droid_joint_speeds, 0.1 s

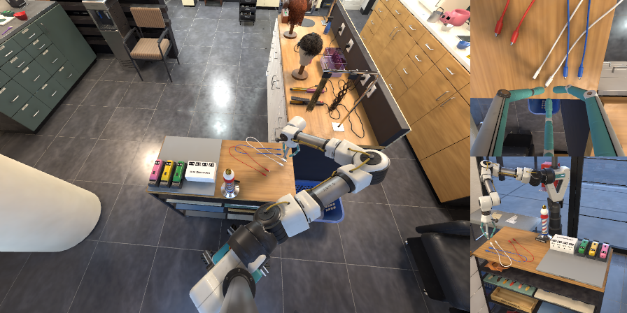R joints 52 115 -73 115 93 -71 79, 231 -676 67, -10 -5 -99, 23 -97 3, 21, tips 0 -17 199, 15 9 200, -14 9 199. Torso joints 367. Base. Head -42 60. Camera 47 -57 1025, 37 -33 -87, -67 -74 0

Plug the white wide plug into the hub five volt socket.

[-0.14, -0.19, 0.12, -0.04, -0.16, -0.24, 0.28, 0.88, 0.000, 0.000, 0.000, 0.000, 0.000, 0.000, 0.000, 0.000, 0.000, 0.000, 0.000, 0.000, 0.00, 0.00, 0.00]
